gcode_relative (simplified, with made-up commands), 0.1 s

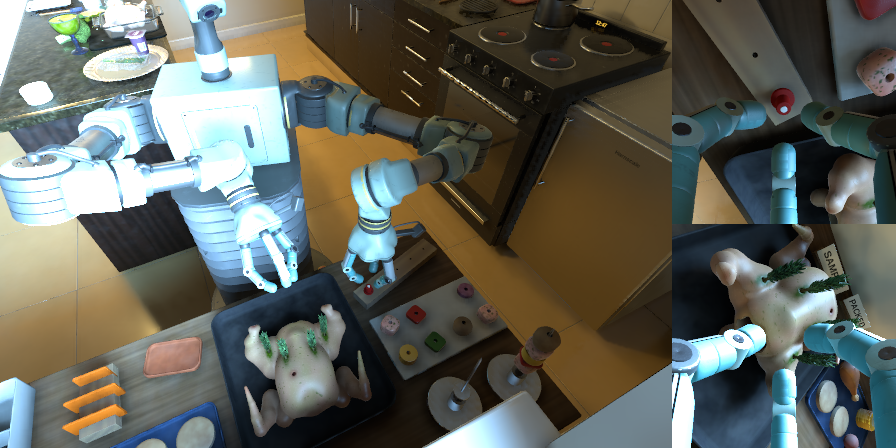R 467 100 152, 72 31 -62, 63 -67 40, 32, tips 0 -23 147, 21 12 147, -21 12 147. L 438 275 79, 6 -3 -100, 84 54 4, 28, tips 0 22 146, 20 -11 146, -18 -11 146. Base. Camera 883 160 739, -67 7 -74, 15 99 -4

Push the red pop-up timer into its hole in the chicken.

T1 G91 G1 X0.0 Y0.0 Z0.0 A0.0 B0.0 C0.0 S27.7
T1 M100 (thumb) 0.0 2.1 0.8
T1 M100 (index) -1.7 -0.8 0.8
T1 M100 (middle) 1.7 -0.8 0.8
T2 G91 G1 X0.6 Y-0.3 Z-7.8 A0.0 B0.0 C0.2 S27.7
